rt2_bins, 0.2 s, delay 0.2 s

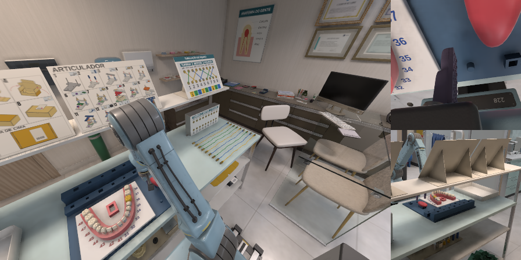R 472 17 84, 0 0 -100, -2 -100 0, 71. Base. Camera 4 124 697, 61 -57 -56, -68 -73 0

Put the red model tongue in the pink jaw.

0 141 123 119 127 127 129 47 128 128 128
